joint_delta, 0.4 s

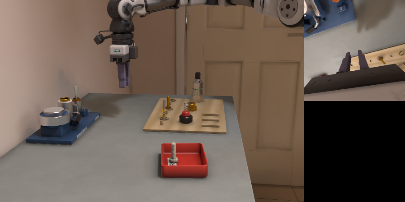R joints 55 99 -97 103 -83 81 -130, 743 -38 124, 0 0 -100, -6 -100 0, 23. Torso joints 667. Base. Camera 474 1038 360, 16 -95 -26, -99 -16 -2

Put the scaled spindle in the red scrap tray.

R363485501238515532378500
